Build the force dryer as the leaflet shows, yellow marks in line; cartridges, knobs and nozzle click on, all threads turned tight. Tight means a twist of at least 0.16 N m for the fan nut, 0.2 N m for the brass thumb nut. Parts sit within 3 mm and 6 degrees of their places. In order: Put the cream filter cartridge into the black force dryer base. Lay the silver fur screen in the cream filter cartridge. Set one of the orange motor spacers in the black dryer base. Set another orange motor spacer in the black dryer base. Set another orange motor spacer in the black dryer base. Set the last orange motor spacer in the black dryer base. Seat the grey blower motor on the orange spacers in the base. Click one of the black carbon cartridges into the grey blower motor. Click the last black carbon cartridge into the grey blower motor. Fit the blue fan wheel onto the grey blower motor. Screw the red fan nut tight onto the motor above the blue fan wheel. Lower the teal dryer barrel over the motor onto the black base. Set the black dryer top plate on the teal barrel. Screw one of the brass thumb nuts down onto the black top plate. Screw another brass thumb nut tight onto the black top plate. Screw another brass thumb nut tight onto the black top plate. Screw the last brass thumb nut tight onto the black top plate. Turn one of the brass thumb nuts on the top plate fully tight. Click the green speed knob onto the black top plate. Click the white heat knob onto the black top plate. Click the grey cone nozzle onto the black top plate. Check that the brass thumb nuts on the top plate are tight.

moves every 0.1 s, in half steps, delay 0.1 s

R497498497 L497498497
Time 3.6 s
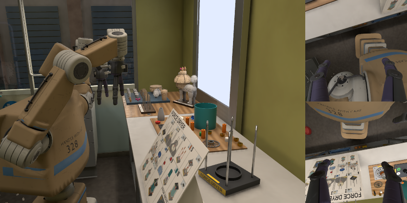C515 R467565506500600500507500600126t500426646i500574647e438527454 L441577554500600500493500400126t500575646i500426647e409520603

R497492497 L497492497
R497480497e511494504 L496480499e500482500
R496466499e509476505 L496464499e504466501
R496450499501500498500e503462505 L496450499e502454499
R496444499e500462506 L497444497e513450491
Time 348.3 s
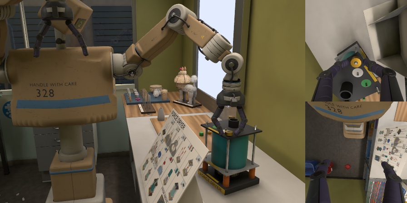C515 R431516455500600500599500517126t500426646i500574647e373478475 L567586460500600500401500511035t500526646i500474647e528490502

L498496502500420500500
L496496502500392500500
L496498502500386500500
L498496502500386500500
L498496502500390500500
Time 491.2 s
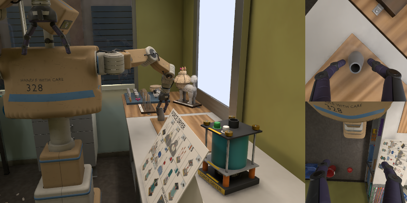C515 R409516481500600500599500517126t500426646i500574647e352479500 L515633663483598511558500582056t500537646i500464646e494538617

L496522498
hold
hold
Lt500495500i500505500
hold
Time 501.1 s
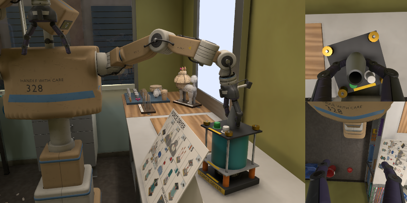C515 R409516481500600500599500517126t500426646i500574647e351478500 L578584482520598504518500402041t500529645i500472646e512510514

Lt500503500i500497500
Lt500504500i500495500
L496492504t500506500i500493500
L494466504t500506501
L494434502t500497501i500504500
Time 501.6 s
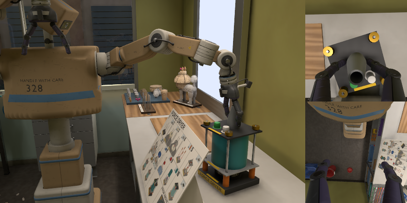C515 R409516481500600500599500517126t500426646i500574647e352478500 L578582483520598504518500402055t500536645i500465646e511509515

L494410502t500490501i500510501
L494402502t500491499i500513498
L494412504t500497500i500503500
L494434504t500493499i500510498
L496464504t500481494i500525491
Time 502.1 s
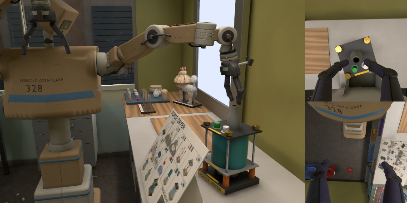C515 R409516481500600500599500517126t500426646i500574647e352479500 L578560482520598503518500402036t500527646i500475646e508505513

L496486504t500495499i500507499
Lt500504501i500494502
Lt500511504i500485505
hold
Lt500502501
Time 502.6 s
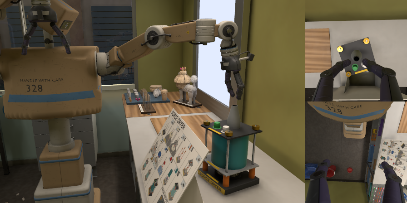C515 R409516481500600500599500517126t500426646i500574647e352479500 L578559483520598504518500402032t500525646i500477646e508506513

hold
L494498502
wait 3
B502501500
B509505500
B518511500
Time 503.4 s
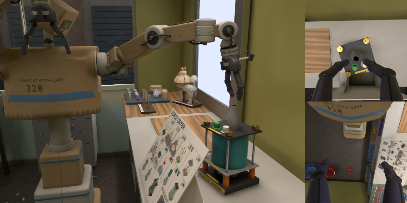C515 R409515481500600500599500517126t500426646i500574647e353479499 L578558482520598503518500402034t500526646i500475646e509506512

B527517500
B534521500
B538523500
B539524500
B536522500
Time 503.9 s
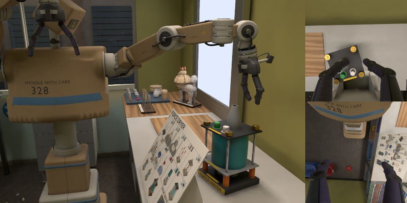C515 R424516464499600500599500517126t500426646i500574647e366479483 L593560465520598504518500402034t500526646i500475646e522506496

B532520500
B523514500
B514509500
hold
hold
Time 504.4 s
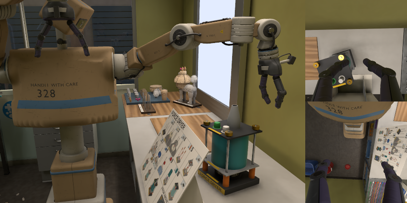C515 R432516455500600500599500517126t500426646i500574647e374478475 L601559456520598504518500402034t500526646i500475646e530505488

hold
hold
hold
hold
hold
